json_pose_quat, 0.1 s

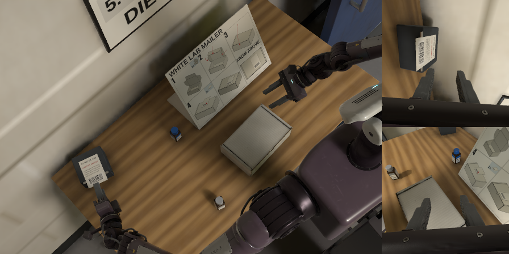R 451 -81 1026, 24 77 -59, 96 -29 0, 48. L 541 584 958, 95 -14 -27, 27 -4 96, 36. Base. Camera -64 447 2488, 37 -15 -92, -55 -83 -9
{"right": {"position": [0.451, -0.081, 1.026], "rotation": [0.270, -0.716, -0.531, -0.365], "gripper": 0.048}, "left": {"position": [0.541, 0.584, 0.958], "rotation": [0.457, 0.603, 0.522, 0.394], "gripper": 0.036}, "base": [0.000, 0.000, 0.000]}

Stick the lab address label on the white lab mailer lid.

{"right": {"position": [0.451, -0.082, 1.006], "rotation": [0.270, -0.716, -0.531, -0.364]}, "left": {"position": [0.542, 0.584, 0.938], "rotation": [0.457, 0.603, 0.522, 0.393]}}
